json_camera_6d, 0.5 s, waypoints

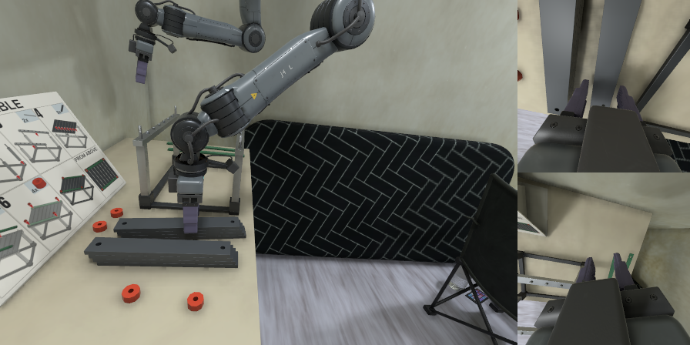R -429 -341 841, -33 86 38, -42 -50 76, 36. L -156 109 543, -11 91 41, -18 -42 89, 54. Base. Camera 381, 12 -91 -40
{"right": {"position": [-0.429, -0.341, 0.841], "rotation": [-0.847, -0.090, -0.524, -0.418, -0.498, 0.760], "gripper": 0.036}, "left": {"position": [-0.156, 0.109, 0.543], "rotation": [-0.977, -0.029, -0.209, -0.178, -0.421, 0.890], "gripper": 0.054}, "base": [0.000, 0.000, 0.000]}

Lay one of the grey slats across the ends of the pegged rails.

{"right": {"position": [-0.428, -0.341, 0.841], "rotation": [-0.847, -0.090, -0.524, -0.418, -0.497, 0.760], "gripper": 0.036}, "left": {"position": [-0.156, 0.107, 0.542], "rotation": [-0.977, -0.029, -0.210, -0.178, -0.421, 0.889], "gripper": 0.000}, "base": [0.000, 0.000, 0.000]}
